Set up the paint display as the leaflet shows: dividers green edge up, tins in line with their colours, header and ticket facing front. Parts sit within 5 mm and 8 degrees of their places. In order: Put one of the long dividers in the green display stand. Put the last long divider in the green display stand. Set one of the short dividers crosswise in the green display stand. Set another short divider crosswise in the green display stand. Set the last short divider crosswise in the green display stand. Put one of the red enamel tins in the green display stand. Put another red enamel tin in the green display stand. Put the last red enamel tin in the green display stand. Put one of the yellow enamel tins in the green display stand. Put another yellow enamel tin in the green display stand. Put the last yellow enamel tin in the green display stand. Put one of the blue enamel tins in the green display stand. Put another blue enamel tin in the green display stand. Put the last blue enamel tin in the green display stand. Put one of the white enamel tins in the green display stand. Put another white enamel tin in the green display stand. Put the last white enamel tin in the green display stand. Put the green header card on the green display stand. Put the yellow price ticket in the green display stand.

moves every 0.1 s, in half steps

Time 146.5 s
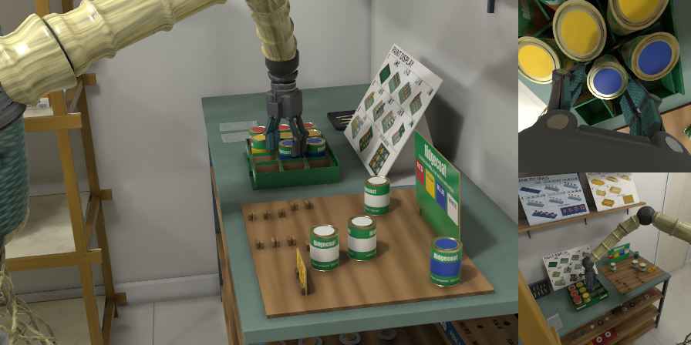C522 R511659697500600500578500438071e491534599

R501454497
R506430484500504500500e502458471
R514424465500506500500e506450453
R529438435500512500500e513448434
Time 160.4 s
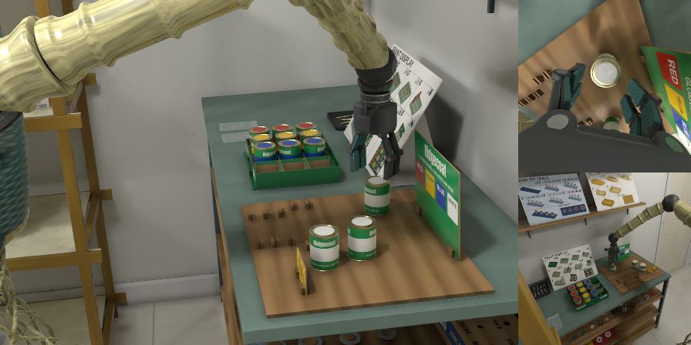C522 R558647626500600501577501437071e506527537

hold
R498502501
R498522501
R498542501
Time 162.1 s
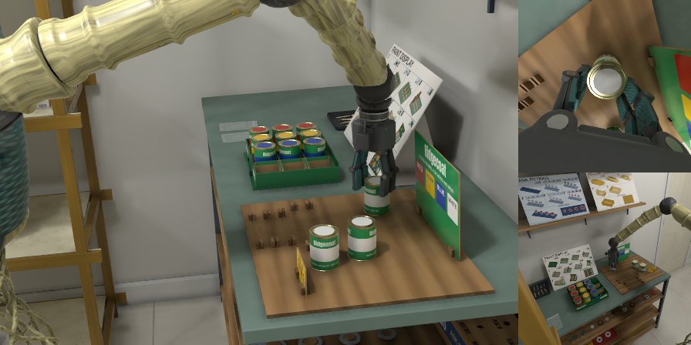C522 R557657626500600500577500437056e508531541

R498456501e495482485
R499430503e490468483
R494416510e486460489
R483416535e486460507
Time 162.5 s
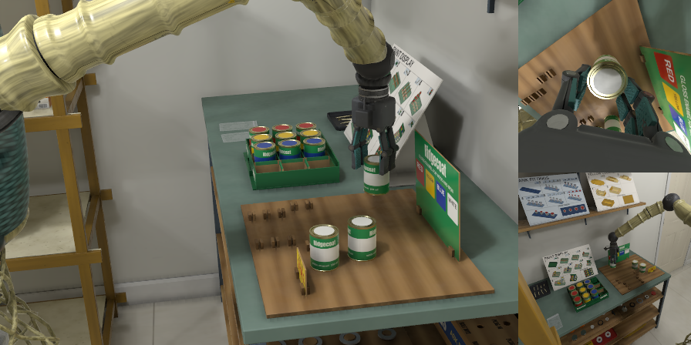C522 R557643627501600501577500437056e506525537

R469432561e486466531
R461456581e488476554
R456476589e490486567
R453490593e490496573
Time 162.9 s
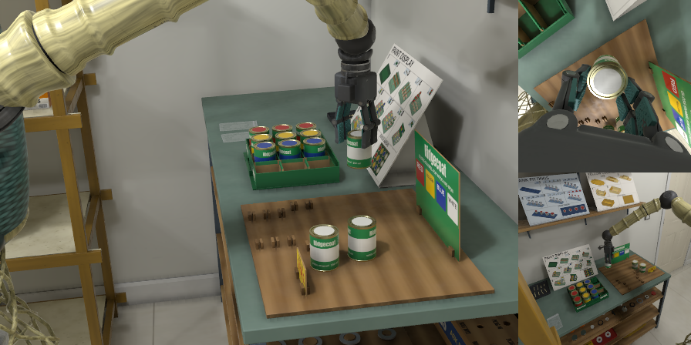C522 R548635645500600500577500437056e503519547

R451496594e488498574
R451498594e488502574
R451496594e487504575
R454498590e484506574
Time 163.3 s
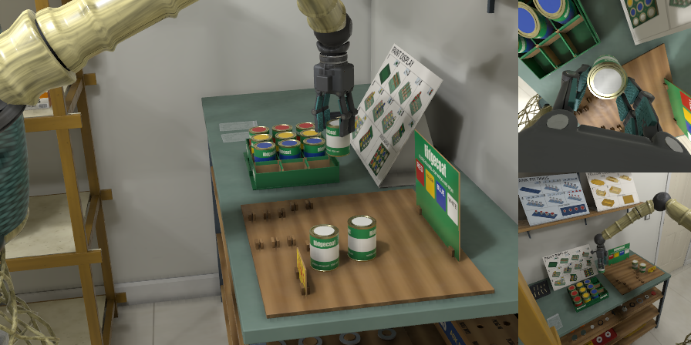C522 R538635664500600500577500437056e500520563

R456502585e485508571
R462504573e487510561
R467506562e486510551
R477510544e491512537
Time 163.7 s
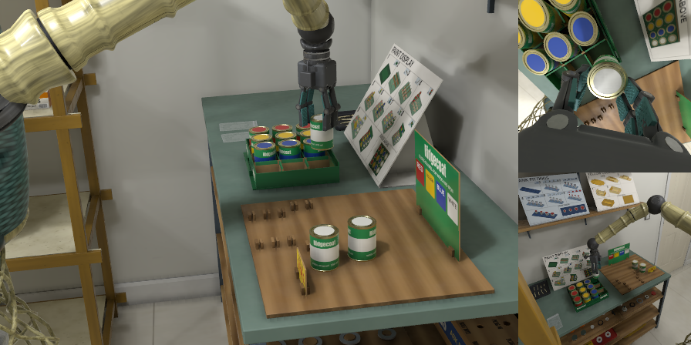C522 R530636679500600500577500437056e497522577

R485510529
R493506514
hold
hold
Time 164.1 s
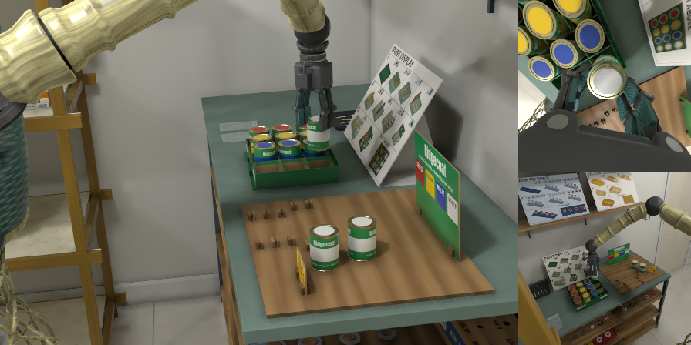C522 R529638682500600500577500437056e496523581

hold
hold
hold
R500512500
R501528502
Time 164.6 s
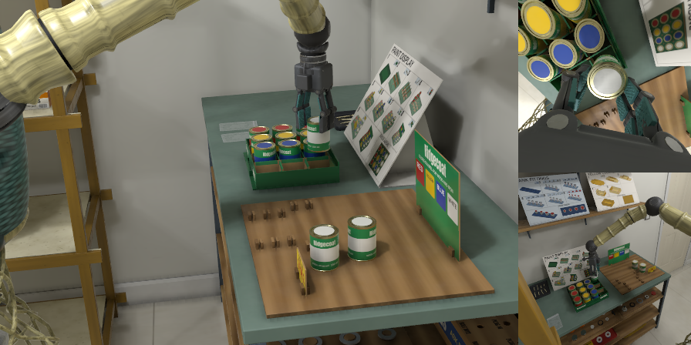C522 R529640682500600500577500437056e496524581

R501544502
R501550502
R498554501e508534512
R498556501e508536512
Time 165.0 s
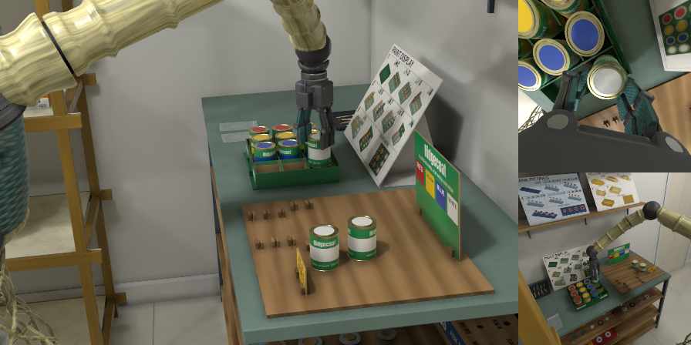C522 R529651682500600500577500437056e497530584

R500552500e507532510
R500542500
R499524498
hold
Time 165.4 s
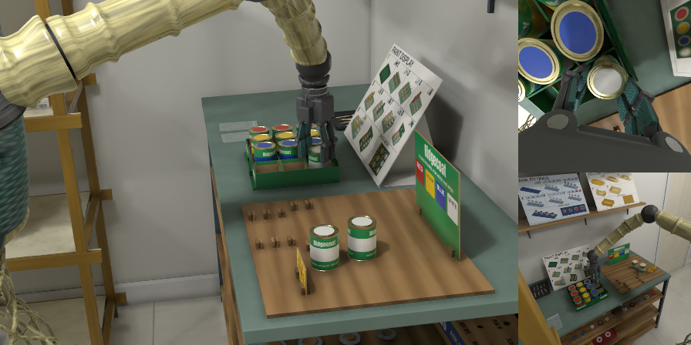C522 R529658682500600501577500437056e498535586

R497500499
hold
R500502500500498500515
hold
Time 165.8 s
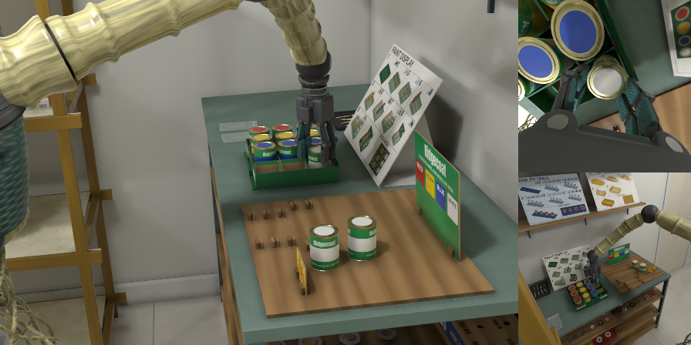C522 R529658682500600500578500437058e498535586

R498500501500500500500
R498498501
hold
hold
R500478500
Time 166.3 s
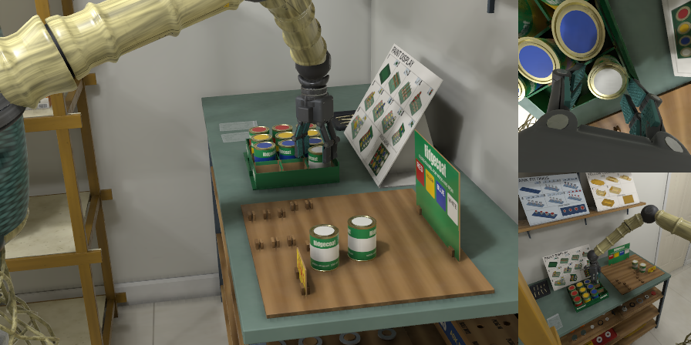C522 R529659682500600500578500437071e498535586

R500458496
R494444474500504500500
R489444448500510500500e501444446
R483460422500514500500e504444429
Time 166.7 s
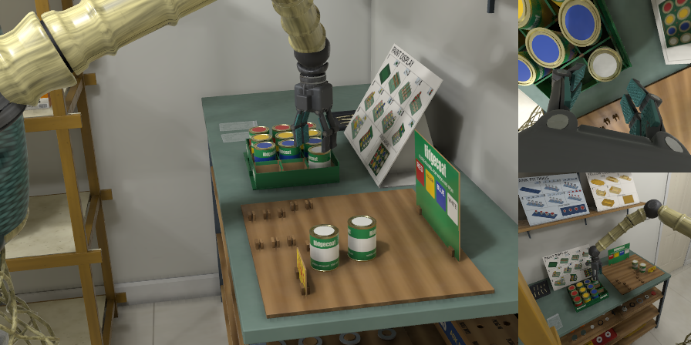C522 R528648677501600500575500434071e498526579

R479482404500516500500e505450422
R479496395498516501500
R484498395499518503500
R487498393499518503500
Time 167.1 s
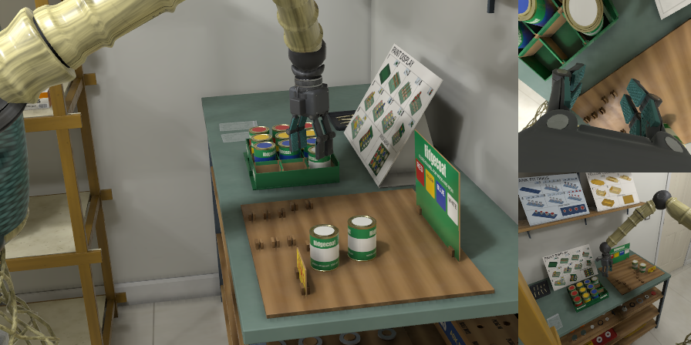C522 R524646655501600501567500426071e498516563

R493498392498518501500e498468421
R498500393498518501500e498472417
R502500391500518500500e496476418
R509498392500518500500e495478418
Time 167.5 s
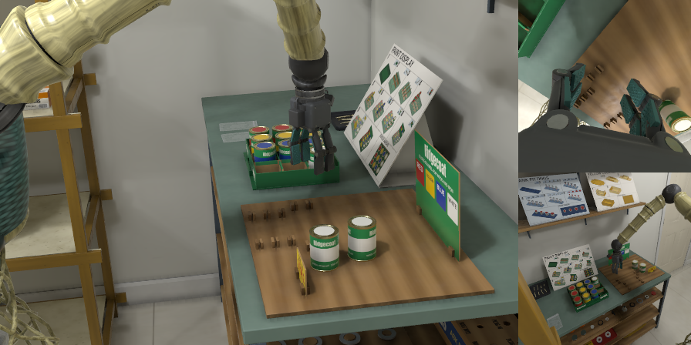C522 R524646635501600501558500418071e498509545

R512498395498518501500e495484418
R518500397498518501500e494490421
R524500396498518501500e493492419
R527500399498518501500e491496420
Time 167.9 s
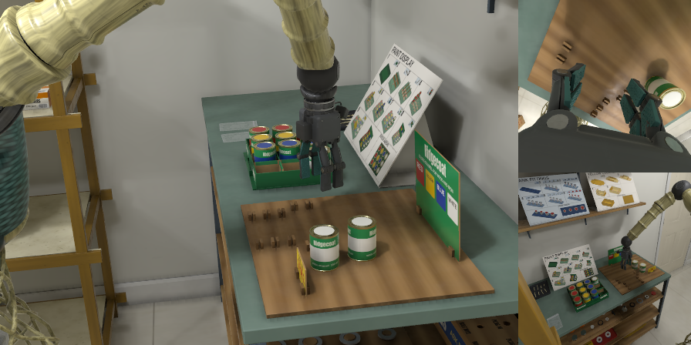C522 R528646610500600501545501411071e497506527

R532498399498518501500e489498421
R536500403498518501500e490504423
R540498411500516500500
R535502419500514500500
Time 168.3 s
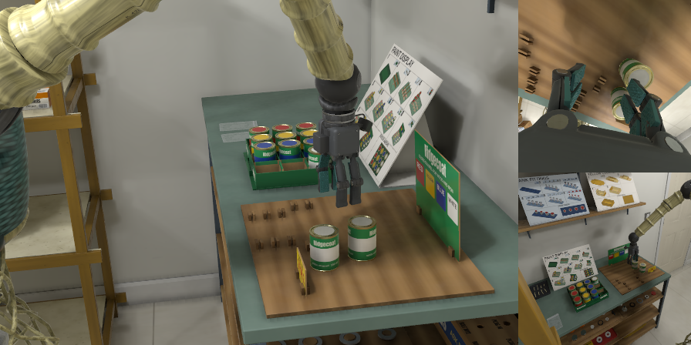C522 R536646589500600501533501406071e495507510

R528502434497512499500e491506453
R522502452497508499500e494506469
R516504468497506499500e498504481
R508502483e498502492
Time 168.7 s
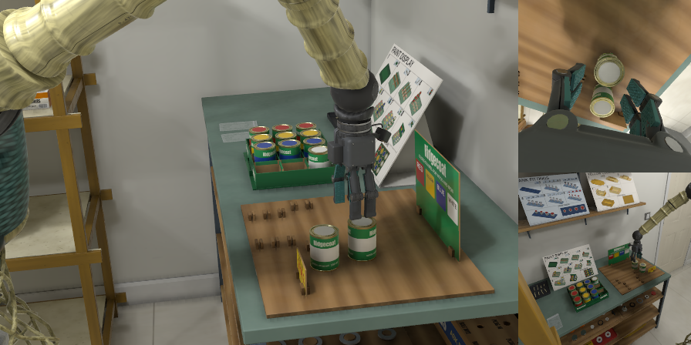C522 R541647577500600501526501404071e493509502

R502500495500502500500e499500498
hold
R499498503
hold
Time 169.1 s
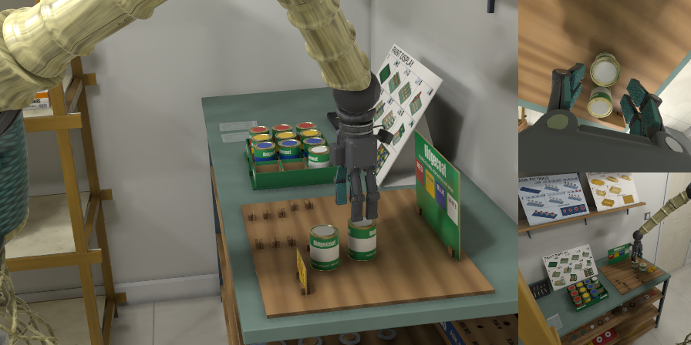C522 R542647576500600501525501403071e493509501

hold
R498522501
R497544504
R497552504e520524524
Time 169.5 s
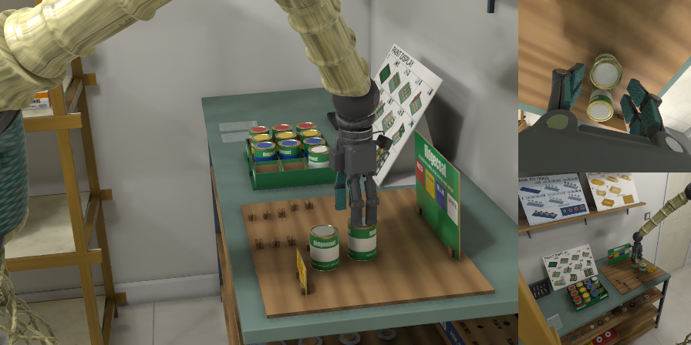C522 R541652577500600501525501403071e495511504

R499542503499500498500e515520517
R497524499
hold
hold
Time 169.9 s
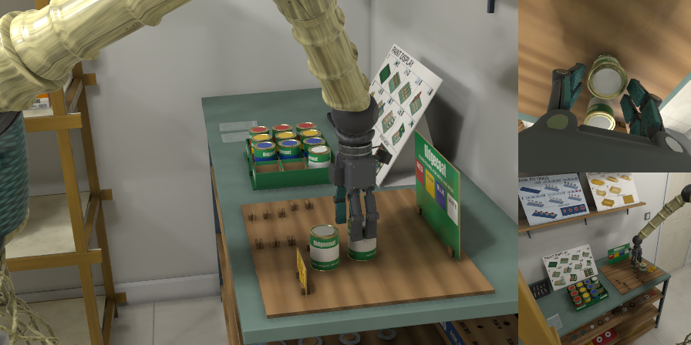C522 R541658577501600500525500403071e497513506

R499500503
R499500503500500500472
hold
hold
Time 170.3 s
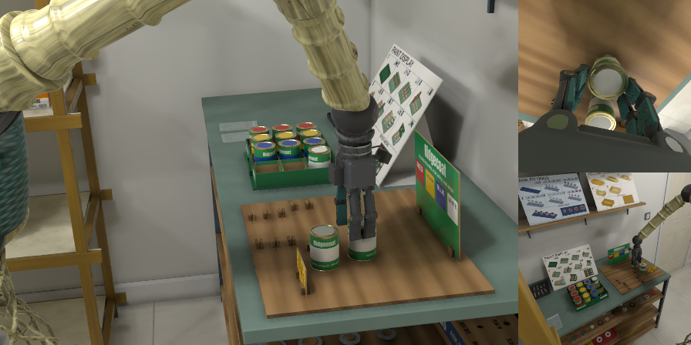C522 R542658577501600500525500403056e497513506

hold
hold
hold
R500478500
R498454501
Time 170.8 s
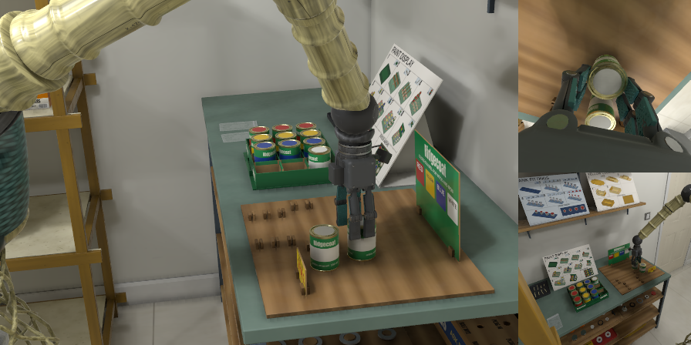C522 R542657577501600500525500403056e497513506

R498426505500498500500e475468476
R495410513e473464475
R487414544500494500500e480464500
R480432576500486500500e491470533
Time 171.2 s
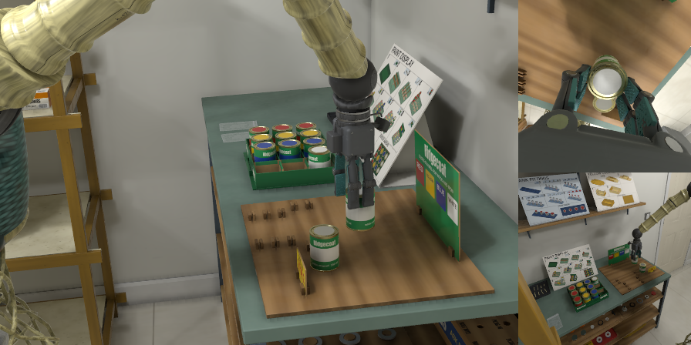C522 R540640581501600501528501404056e492505502

R475460598498482501500e504480565
R472480609500482500500e511490579
R470492609502482499500e514496582
R470496609502480499500e513502584
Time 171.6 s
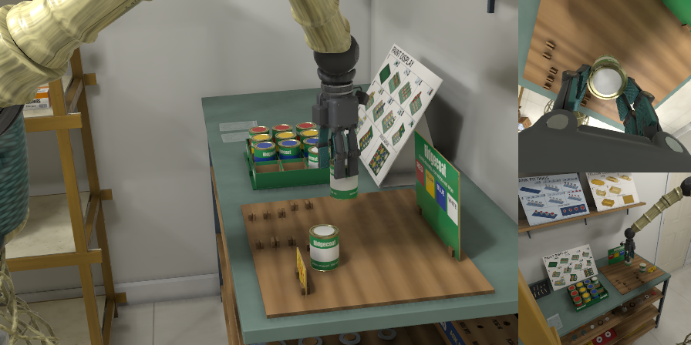C522 R534635603500600500540500408056e493502518

R471498611502480499500e512504587
R471500611500482500500e510508586
R469498612500482500500e508510587
R468498610502480499500e504510584
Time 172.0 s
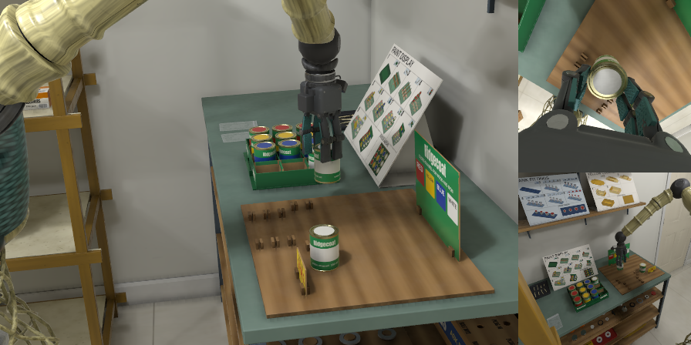C522 R528635626500600499553499415056e495503537

R472496609502480499500e504512582
R472498609502482499500e502516583
R470500609502482499500e498518585
R470498609502480499500e495520584
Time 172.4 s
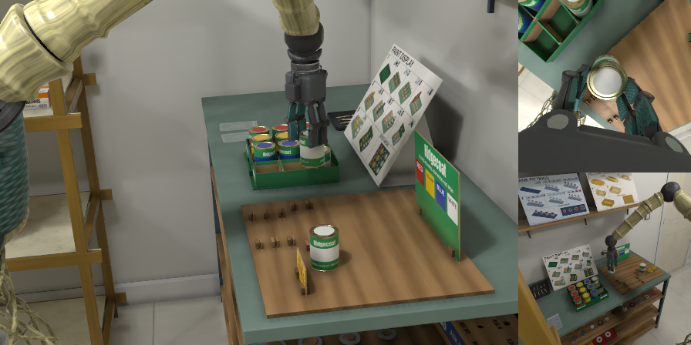C522 R521635650500600500565500424056e495507556

R472498609502480499500e493522583
R472500604502482499500e492524581
R476502593500484500500e492526572
R479504576500488500500
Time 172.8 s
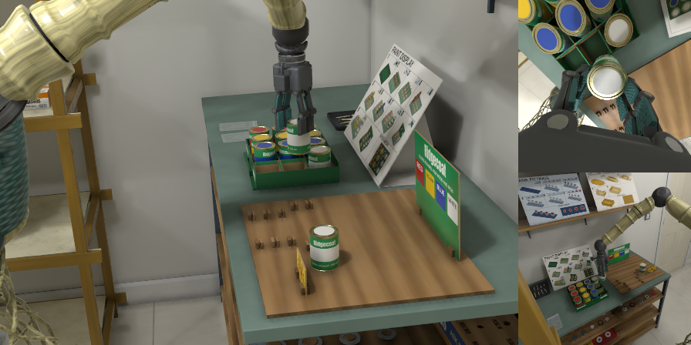C522 R515635672500600499574499433056e493512573

R484510556502490499500
R490512536
R496508515502498499500
hold
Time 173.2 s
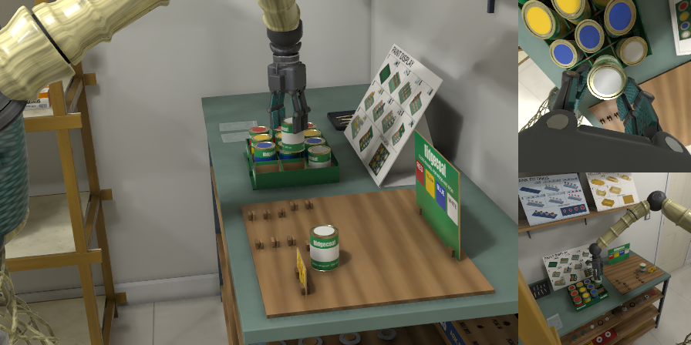C522 R513638680500600500577500437056e492515581

R500498500
hold
R498500501
R498512501
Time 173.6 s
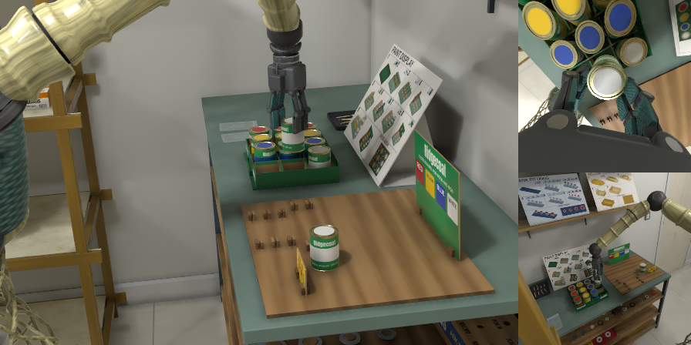C522 R513638681500600500577500437056e492515581

R497528499500498500500
R499544498e511528508
R500552500
R500556500
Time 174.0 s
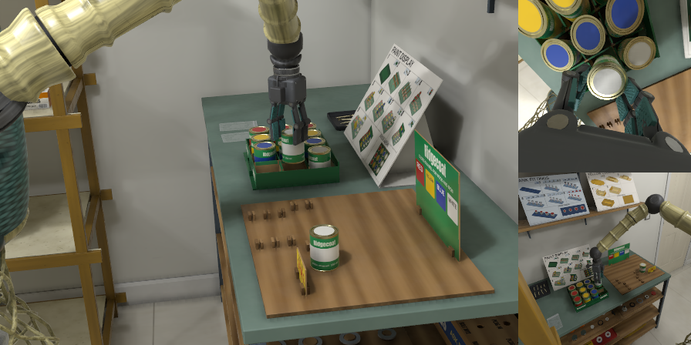C522 R513647681500600500578500437056e494521583

R498556501
R497550499
R497540499e507526510
R500522500
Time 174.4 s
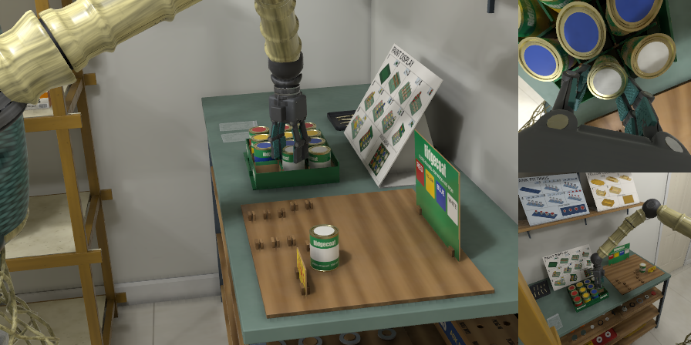C522 R513657681500600500578500437056e495527587

R500506500
hold
hold
R500502500500500500515
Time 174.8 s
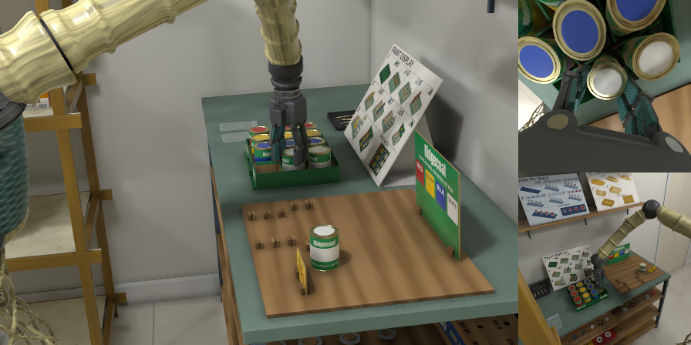C522 R513659681501600500578500437056e495527587

hold
hold
hold
hold
hold
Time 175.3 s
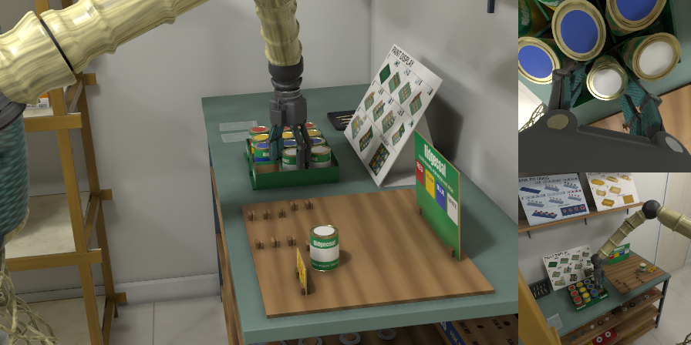C522 R513659681500600500578500437071e495527587

R498478501
R498456496
R501440479
R504440456
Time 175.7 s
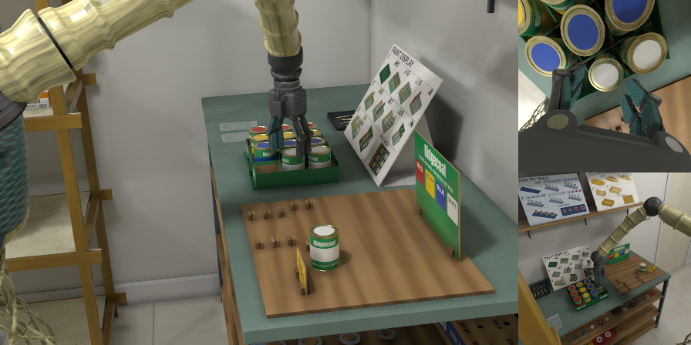C522 R513653680501600501578500437071e494522584

R506460424e510460427
R508486399e515468411
R509500387e516474408
R509498387e512474408
